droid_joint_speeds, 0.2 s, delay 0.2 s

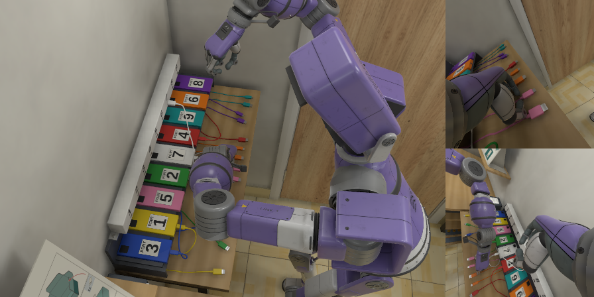R joints 123 71 -67 114 109 -84 5, 398 -225 1263, -1 0 -100, 70 71 -1, 4, tips 18 33 107, 18 61 108, 6 44 74, -10 40 66. L joints 100 0 -118 82 96 -28 -14, 366 -177 858, -5 5 -100, 4 100 5, 5, tips 17 -33 107, 18 -62 108, 6 -43 74, -10 -40 66. Torso joints 488. Base. Camera 256 595 2078, 10 -57 -82, -98 -17 0

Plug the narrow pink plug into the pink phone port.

[0.01, 0.00, 0.01, 0.00, 0.00, -0.01, 0.00, 0.96, 0.000, 0.000, 0.000, 0.000, 0.000, 0.000, 0.000, 0.000, 0.000, 0.000, 0.000, 0.000, -0.06, 0.03, 0.08, 0.00, -0.09, -0.08, 0.01, 0.95, 0.000, 0.000, 0.000, 0.000, 0.000, 0.000, 0.000, 0.000, 0.000, 0.000, 0.000, 0.000, -0.002, 0.000, 0.000, 0.00]
